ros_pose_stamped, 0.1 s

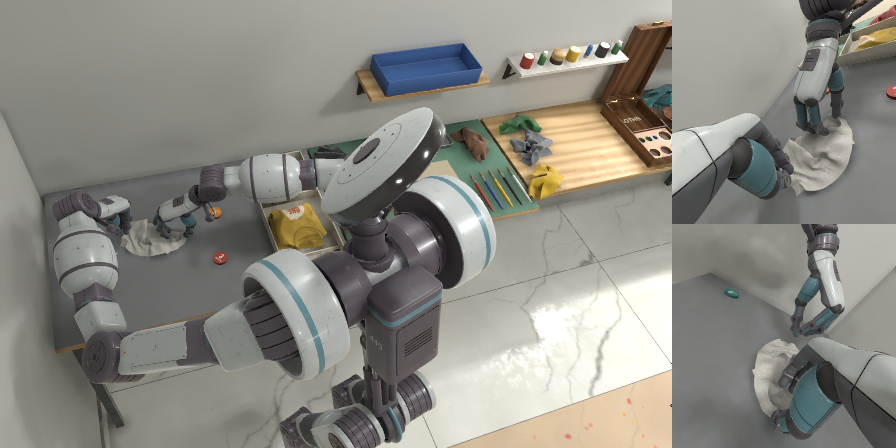R 721 153 22, 2 4 -100, 54 84 4, 38, tips 21 28 153, 30 87 155, 6 87 155. L 779 300 69, -1 0 -100, -59 80 1, 0, tips 20 -51 152, 30 -65 155, 6 -63 154. Base. Camera -381 511 1531, 45 -42 -78, -58 -81 10
right_pose: {position: {x: 0.7213, y: 0.1525, z: 0.0219}, orientation: {x: 0.284, y: 0.959, z: 0.021, w: 0.007}}
right_gripper: {position: 0.0383}
right_thumb: {thumb_x: 0.0213, thumb_y: 0.0285, thumb_z: 0.1533}
right_index: {index_x: 0.0301, index_y: 0.0869, index_z: 0.1548}
right_middle: {middle_x: 0.0059, middle_y: 0.0874, middle_z: 0.1547}
left_pose: {position: {x: 0.7788, y: 0.2996, z: 0.0688}, orientation: {x: 0.312, y: -0.950, z: -0.003, w: 0.005}}
left_gripper: {position: 0.0000}
left_thumb: {thumb_x: 0.0197, thumb_y: -0.0511, thumb_z: 0.1523}
left_index: {index_x: 0.0304, index_y: -0.0645, index_z: 0.1548}
left_middle: {middle_x: 0.0062, middle_y: -0.0632, middle_z: 0.1540}
base: {forward: 0.0000, left: 0.0000, turn_left: 0.000}

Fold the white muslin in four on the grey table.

right_pose: {position: {x: 0.7210, y: 0.1521, z: 0.0190}, orientation: {x: 0.284, y: 0.959, z: 0.020, w: 0.007}}
right_thumb: {thumb_x: 0.0214, thumb_y: 0.0286, thumb_z: 0.1533}
right_index: {index_x: 0.0300, index_y: 0.0871, index_z: 0.1548}
right_middle: {middle_x: 0.0059, middle_y: 0.0869, middle_z: 0.1547}
left_pose: {position: {x: 0.7789, y: 0.2996, z: 0.0680}, orientation: {x: 0.312, y: -0.950, z: -0.003, w: 0.006}}
left_thumb: {thumb_x: 0.0206, thumb_y: -0.0538, thumb_z: 0.1515}
left_index: {index_x: 0.0300, index_y: -0.0638, index_z: 0.1538}
left_middle: {middle_x: 0.0063, middle_y: -0.0627, middle_z: 0.1539}
base: {forward: -0.0001, left: 0.0001, turn_left: 0.000}
